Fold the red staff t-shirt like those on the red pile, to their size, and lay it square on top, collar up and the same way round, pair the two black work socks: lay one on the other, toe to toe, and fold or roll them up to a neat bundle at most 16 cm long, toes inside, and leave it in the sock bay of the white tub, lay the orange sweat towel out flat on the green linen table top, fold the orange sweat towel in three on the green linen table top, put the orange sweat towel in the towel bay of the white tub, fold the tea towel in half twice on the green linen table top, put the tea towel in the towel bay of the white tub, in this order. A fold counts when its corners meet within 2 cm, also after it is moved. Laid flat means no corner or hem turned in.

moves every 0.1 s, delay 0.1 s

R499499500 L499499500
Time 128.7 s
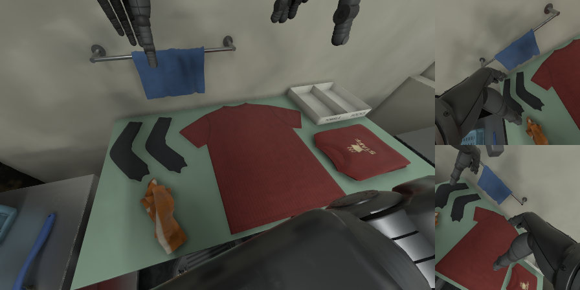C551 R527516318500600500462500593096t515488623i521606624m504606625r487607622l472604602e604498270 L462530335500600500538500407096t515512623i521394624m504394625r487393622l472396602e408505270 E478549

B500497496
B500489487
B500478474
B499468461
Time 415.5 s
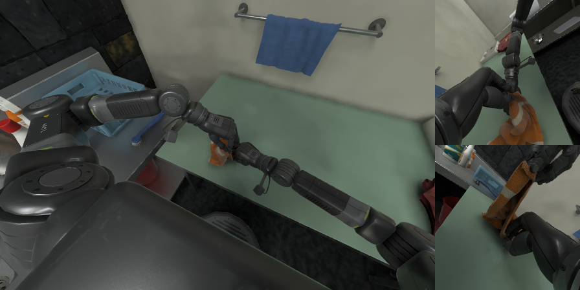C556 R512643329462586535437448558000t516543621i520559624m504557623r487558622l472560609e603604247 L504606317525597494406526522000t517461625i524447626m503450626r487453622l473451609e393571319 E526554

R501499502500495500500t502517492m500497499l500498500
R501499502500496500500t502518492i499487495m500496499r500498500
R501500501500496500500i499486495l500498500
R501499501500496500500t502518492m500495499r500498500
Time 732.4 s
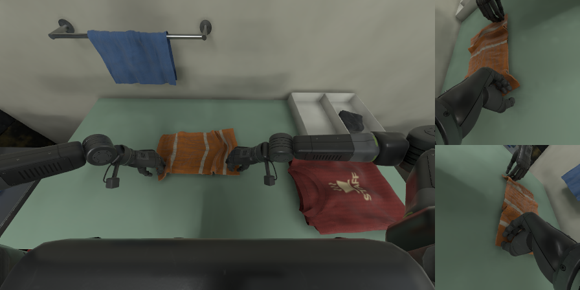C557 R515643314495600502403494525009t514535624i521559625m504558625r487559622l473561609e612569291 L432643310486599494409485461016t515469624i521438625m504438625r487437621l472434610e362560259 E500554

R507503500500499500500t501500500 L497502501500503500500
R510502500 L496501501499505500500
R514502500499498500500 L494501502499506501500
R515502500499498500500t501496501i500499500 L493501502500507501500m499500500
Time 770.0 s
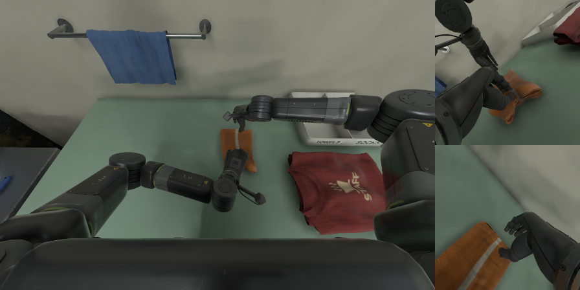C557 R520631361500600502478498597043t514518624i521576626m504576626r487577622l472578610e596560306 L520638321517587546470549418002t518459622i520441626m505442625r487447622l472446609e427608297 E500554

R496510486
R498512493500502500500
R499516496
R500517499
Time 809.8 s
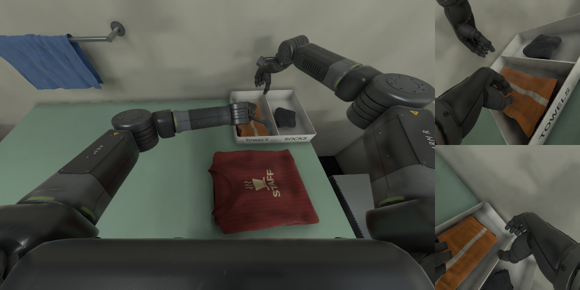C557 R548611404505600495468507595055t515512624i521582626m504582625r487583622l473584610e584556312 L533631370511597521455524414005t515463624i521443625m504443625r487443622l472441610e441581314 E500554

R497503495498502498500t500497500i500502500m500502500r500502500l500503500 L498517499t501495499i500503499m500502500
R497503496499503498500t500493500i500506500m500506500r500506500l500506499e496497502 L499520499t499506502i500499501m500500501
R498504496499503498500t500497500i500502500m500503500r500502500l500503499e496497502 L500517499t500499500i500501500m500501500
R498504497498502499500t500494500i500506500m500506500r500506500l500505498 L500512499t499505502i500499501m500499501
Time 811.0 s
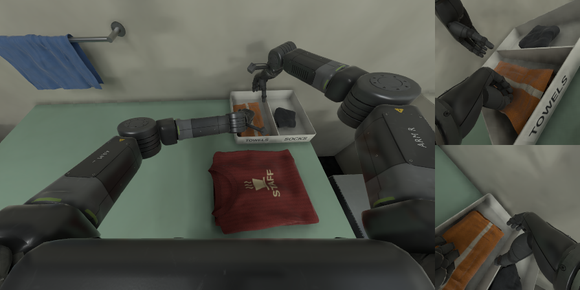C557 R547618402511598487477516596088t515496625i521598625m504598625r487598622l472599605e579556314 L532641370511597521455524414001t515460623i521445625m504444625r487443621l472441610e442586312 E500554

R498508499498502499500 Lt500508502
R499509499498502499500t500496499i500504499m500504500r500504500l500504498
R498509499499502498500 Lt500509502
R499514499
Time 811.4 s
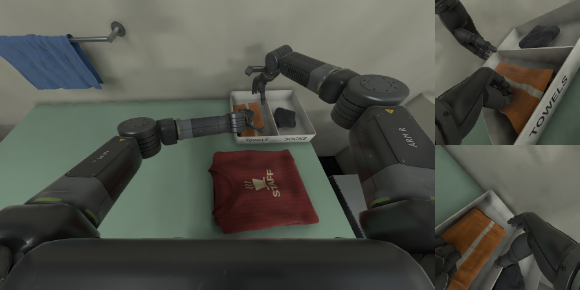C557 R547622401512598483480519596096t515490624i521604625m504604625r487604622l473600605e576558315 L532641370511597521455524414002t515461624i521443626m504444625r487443621l472441610e442586312 E500554

R499519499
R500523499 Lt500509503
R499523499500500500500 Li500499500
R499518499 Lt500510502m500499500
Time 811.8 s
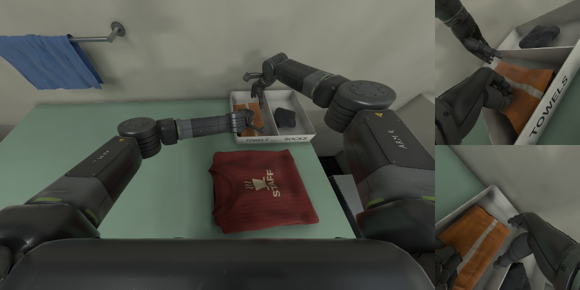C557 R547629401513598482482520596096t515489623i521605624m504605625r487606622l472603603e574562315 L533641370511597522455524414002t515461624i521443626m504444625r487443621l472441610e442586312 E500554

R499511499 Lt500510502
R499504499
R499501499 Lt500510502
Li501500499
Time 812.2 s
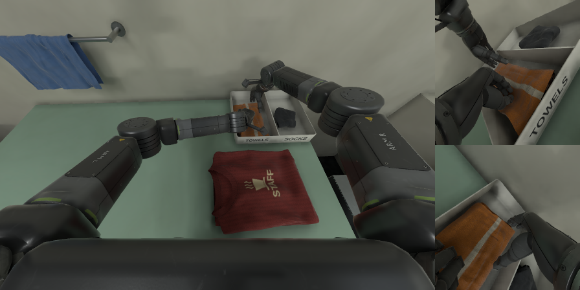C557 R547635401513598482482520596096t515489623i521605624m504605625r487606622l472603603e573565315 L533641370511597522455524414003t515462624i521443626m504443625r487443621l472441610e442586312 E500554

Lt500510502
Lt500510502
Li500500501
R498500498 Li499500501
R497503498
R497506498
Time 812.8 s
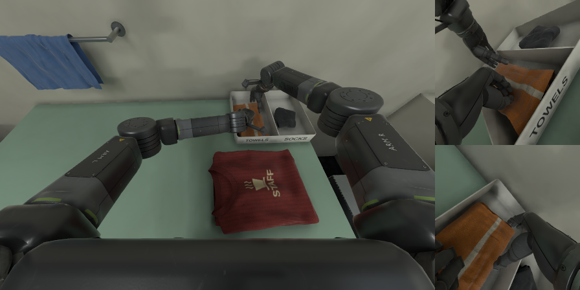C557 R547635401513598482482520596096t515489623i521605624m504605625r487606622l472603603e572565315 L533641371511597522455524414004t515463624i521443625m504443625r487443621l472441610e442586312 E500554

R498507498
R498507499
R499506499 Lm500501500
R499505499 Lm500501500
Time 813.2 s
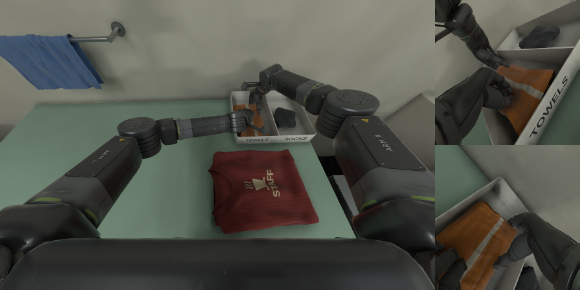C557 R546638401513598482482520596096t515489623i521605624m504605625r487606622l472603603e572567315 L533641371511597522455524414004t515463624i521444625m504443625r487443621l472441610e442586312 E500554

Lm500500501
R500501499i500499500 Lm500499500
Lt501510502
hold
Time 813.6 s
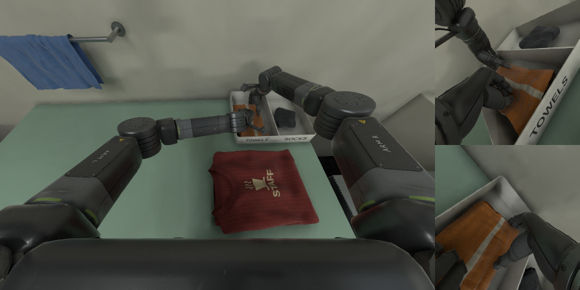C557 R546640401513598483482520596096t515489623i521605624m504605625r487606622l472603603e571568315 L533641371511597522455524414004t515463624i521444625m504444626r487443621l472441610e442586312 E500554

R499500498
hold
hold
R498500499500504502500
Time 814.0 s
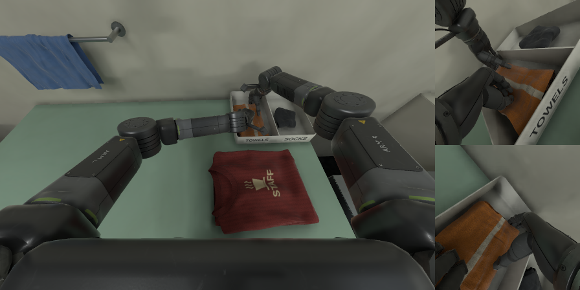C557 R546640401513598483482519596096t515489623i521605624m504605625r487606622l472603603e571568315 L533641371511597522455524414005t515463624i521444625m504444625r487443621l472441610e442586312 E500554

R497500499500508504500 Lt500509502
R497500499500510504500i500499500e498498502
R498500499500510503500i500498500m501501500 Li501500500
R500500499499507502500i500497501
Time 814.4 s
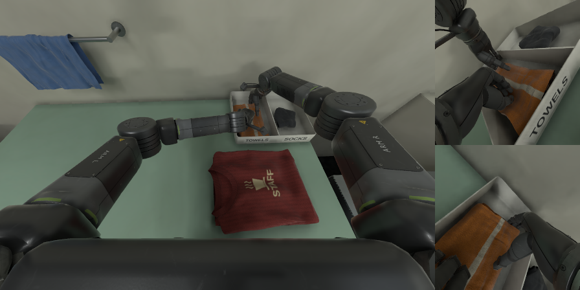C557 R545640401508598482489518598096t515489623i521604624m504605625r487606622l472603603e571568315 L533641371511597522455524414004t515463624i521444625m504444625r487443621l472441610e442586312 E500554

R502500499499505501500i500496502
R503500499i499494502 Li499500500
R504500499m499501500 Li499500500
R505501499
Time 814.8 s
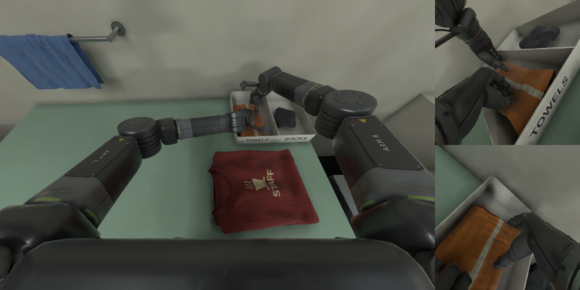C557 R546640402505598482495518598096t515489623i521601626m505605625r487606622l472603603e571567315 L533640371511597522455524414004t515463625i521444625m504443625r487443621l472441610e443586312 E500554

R504500499i500499500
R503500498
R501500498
Rm499500500
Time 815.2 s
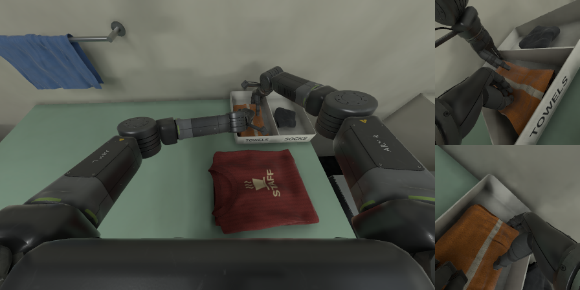C557 R547640402505598482496518598096t515489623i521598626m504606625r487606622l472603603e572567315 L533640371511597522455524414004t515463625i521444625m504443625r487443621l472441610e443586312 E500554

Ri500499500 Lt500508501
hold
Ri500498501
Ri500497501 Lt500508502
R499498499i500498501 Lt501500500i500502499m500501500r500505500l501505500
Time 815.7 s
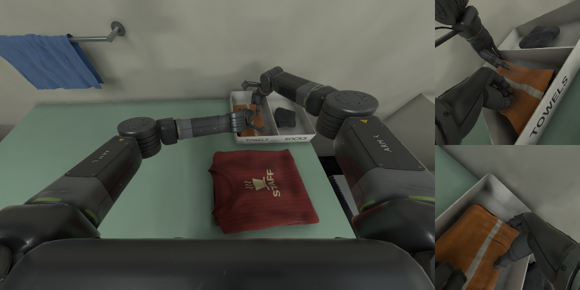C557 R547640402505598482496518598096t515489623i521597626m503606625r487606622l472603603e572567315 L533640371511597522455524414005t515463624i521444625m504443625r487443621l472441610e442586312 E500554

R499497499m501500500 Lt501494498i500504498m500502499r500506500l501506500
R499493500i500499500 Lt501490497i500505498
R499489501i500500499 Li500504499m500502499
R499484502i500504499 Lt501493498i500504499m500502499
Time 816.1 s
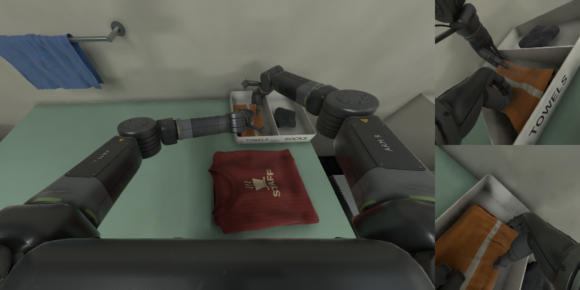C557 R547639402505598481496519598096t515489623i521595627m504606625r487606622l472603603e572567315 L532641370511597521455524414000t516457622i521447624m504445624r487448622l473446610e442586312 E500554

R499481501i500508498
R499478500i500507498 Lt500496499i500503499
R499478499i500505499 Lt500498499m500501500l500501500
R499482498 Lt500499500i500502500
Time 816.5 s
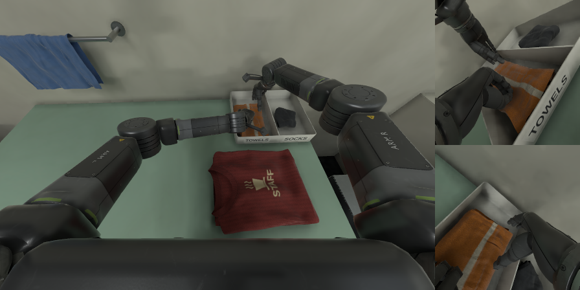C557 R547632402505598481496519598096t515489623i521603625m504606625r487606622l472603603e573564315 L532641370511597521455524414000t516456622i521447624m504446624r487448622l473447610e442586312 E500554

Lt500501501i500501500m500500501r500501500
R499496499 Lt500502501
Lr500502500l500501500
Lt500503501
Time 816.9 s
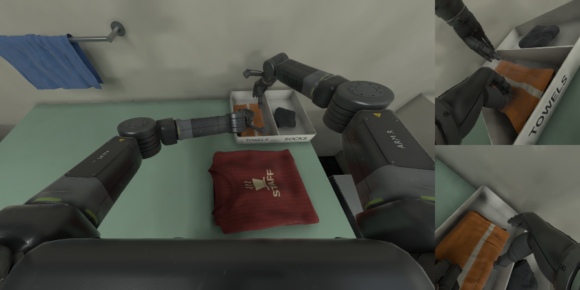C557 R547628402505598481496519598096t515489623i521605624m504606625r487606622l472603603e574562315 L532641370511597521455524414000t515457623i521446625m504446625r487449622l473448610e442586312 E500554

Ri500499500m500499500r500499500 Lt500504501i499500500
hold
Rt500502501i500498501m500497500r500498500l500499501
R498499499501499500500t501503501i500497501m500499500 Lt500504501
R497500499t500509503i500492502m500497501r500496500l500497502
R497501498501499500500t500503501i500498500m500499500
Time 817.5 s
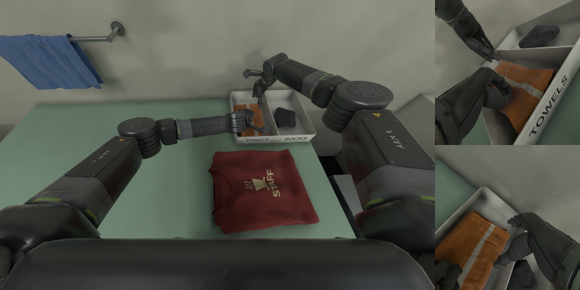C557 R547629402505598481496519598096t515490624i521604625m504604625r487604622l472603603e574562315 L532641370511597521455524414000t515458623i520446625m504446625r487450622l473449610e442586312 E500554

R497501498501499500500t500508502i500497501m500497500r500495500l500497502 Lm500499501
R497500499501498501500t500499499i500500499m500499499r500499500
R497500499t500501499i500497500m500495500r500496500l500497501
R497500499501498501500i500498499m500495500
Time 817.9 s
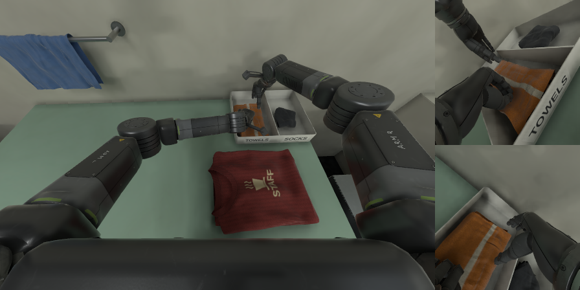C557 R546629402505598483493517598087t515498626i521598626m504601625r487599622l472599605e574562315 L532641370511597521455524414000t515458623i520446625m504446625r487450622l473449610e442586312 E500554

R496500499t500503499i500497499m500495500r500496500l500499500
R496500499501499500500t500504500i500496500m500495500r500496500l500498501
R496500499501499500500t500507501m500498500r500495500l500496502
R497500499501498500500t500502500i500497500m500498500r500499500
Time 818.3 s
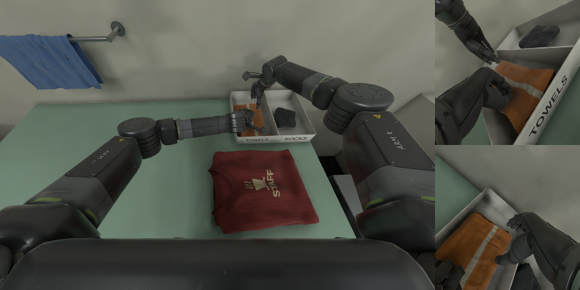C557 R545630402504599484492517598082t515499624i521594625m504596625r487595622l472596606e575563315 L532641370511597521455524414000t515458623i520446625m504446625r487450622l473449610e442586312 E500554

R497500499501498500500t500504500i500496500m500495500r500496500l500495502
R497500499i500496500r500496500
R497501499501499501500t500504500i500495500m500495500l500496501
R496501499501499501500t500504500m500495500r500496500
